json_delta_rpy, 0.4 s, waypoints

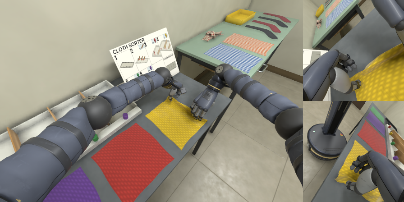R 552 -246 40, 0 0 -100, -71 71 0, 31, tips 15 24 125, 21 70 126, 4 70 126, -12 70 122, -27 72 109. L 677 -122 39, 3 3 -100, -70 71 0, 31, tips 14 -24 124, 21 -70 125, 4 -70 125, -13 -70 121, -27 -72 109. Base. Head 0 47. Camera 130 0 595, 68 0 -73, 0 -100 0

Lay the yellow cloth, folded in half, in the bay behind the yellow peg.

{"right": {"position": {"x": -6.4, "y": 7.3, "z": 8.7}, "grip": 0.37, "thumb": {"thumb_x": 0.0, "thumb_y": -2.6, "thumb_z": 0.0}, "index": {"index_x": 0.0, "index_y": 1.7, "index_z": 0.0}, "middle": {"middle_x": 0.0, "middle_y": 2.6, "middle_z": 0.0}, "ring": {"ring_x": 0.0, "ring_y": 1.5, "ring_z": 0.0}, "little": {"little_x": 0.0, "little_y": 2.6, "little_z": 0.0}}, "left": {"position": {"x": -6.8, "y": 7.8, "z": 9.1}, "rotation": {"roll": -1.1, "pitch": 0.9, "yaw": 0.1}, "grip": 0.36, "thumb": {"thumb_x": 0.1, "thumb_y": 2.2, "thumb_z": 0.0}, "index": {"index_x": 0.0, "index_y": -2.0, "index_z": 0.0}, "middle": {"middle_x": 0.0, "middle_y": -2.0, "middle_z": 0.0}, "ring": {"ring_x": 0.0, "ring_y": -2.0, "ring_z": 0.0}, "little": {"little_x": 0.0, "little_y": -2.0, "little_z": 0.0}}}
